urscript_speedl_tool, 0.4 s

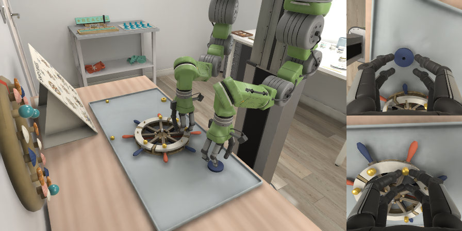R 50 577 816, 0 100 0, 49 0 -87, 13, tips 18 -12 147, 18 17 148, -18 8 146, -18 -6 146. L 167 576 644, 0 100 1, -72 0 -69, 42, tips 19 29 147, 18 -29 147, -18 -29 147, -18 29 147. Base. Camera 630, 1 54 84, 100 -3 0

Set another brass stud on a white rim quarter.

speedl(in_tool([0.001, -0.005, -0.037, 0.00, 0.00, 0.00]), a=5) # right
rq_move(210) # right
set_thumb([0.000, -0.015, 0.000]) # right
set_index([0.000, 0.015, 0.001]) # right
set_middle([0.000, 0.019, 0.001]) # right
set_ring([0.000, -0.019, 0.001]) # right
speedl(in_tool([0.000, 0.000, 0.000, 0.00, 0.00, 0.00]), a=5) # left
rq_move(170) # left
set_thumb([0.000, 0.000, 0.000]) # left
set_index([0.000, 0.000, 0.000]) # left
set_middle([0.000, 0.000, 0.000]) # left
set_ring([0.000, 0.000, 0.000]) # left
set_base([0.000, 0.000, 0.000])
